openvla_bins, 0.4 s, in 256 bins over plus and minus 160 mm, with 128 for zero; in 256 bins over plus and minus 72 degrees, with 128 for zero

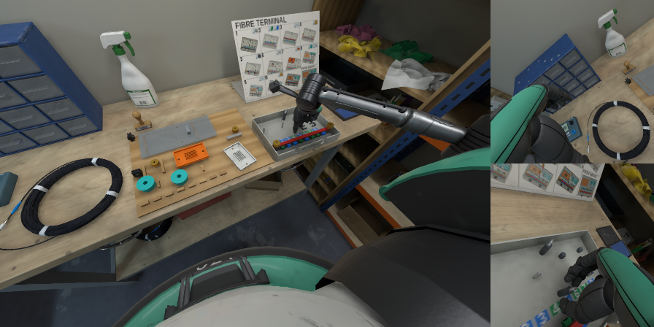R 197 -143 619, -2 58 81, 50 -70 51, 24, tips 15 27 125, 24 66 126, 6 66 125, -10 40 66, -21 39 59. L -463 -77 122, -1 57 82, 45 73 -51, 96, tips 15 12 123, 21 -106 124, 4 -106 125, -13 -107 122, -28 -104 102. Base. Head -18 52. Camera 1364, 2 -57 -82

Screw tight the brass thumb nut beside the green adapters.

127 128 128 128 128 128 24 128 132 128 128 123 128 128 124 128 128 128 128 128 128 128 128 128 128 128 128 128 255 128 128 128 128 128 128 128 128 128 128 128 128 128 128 128 128 128 128 128 128
